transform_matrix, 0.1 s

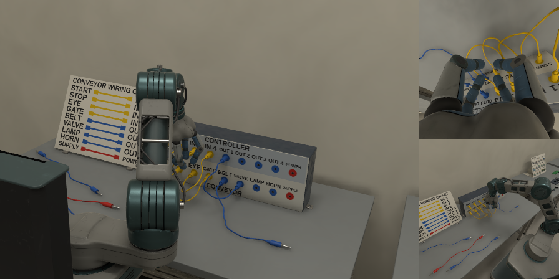R 547 -28 963, 20 -11 -97, 95 26 16, 33, tips 0 -26 158, 26 0 158, 0 26 158, -27 0 158. Base. Camera -749 -604 1625, 86 33 -38, 37 -93 5
matrix: -0.238 0.951 0.198 0.547 0.958 0.264 -0.112 -0.028 -0.159 0.163 -0.974 0.963; gripper: 0.033; thumb: 0.000 -0.026 0.158; index: 0.026 0.000 0.158; middle: 0.000 0.026 0.158; ring: -0.027 0.000 0.158
base: 0.000 0.000 0.000

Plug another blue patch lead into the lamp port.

matrix: 0.047 0.991 0.123 0.535 0.991 -0.031 -0.133 0.033 -0.128 0.128 -0.984 0.947; thumb: 0.000 -0.027 0.158; middle: 0.000 0.027 0.157; ring: -0.026 0.000 0.157
